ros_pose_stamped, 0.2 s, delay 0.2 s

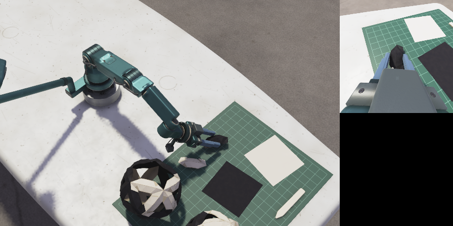R 484 107 763, 36 68 -64, 87 -50 -4, 38. Camera 917 -587 2027, -40 43 -81, 73 68 0
pose: {position: {x: 0.4837, y: 0.1070, z: 0.7632}, orientation: {x: -0.788, y: -0.447, z: -0.358, w: 0.226}}
gripper: {position: 0.0378}

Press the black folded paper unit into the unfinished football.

pose: {position: {x: 0.4840, y: 0.1070, z: 0.7695}, orientation: {x: -0.788, y: -0.447, z: -0.359, w: 0.227}}
gripper: {position: 0.0376}
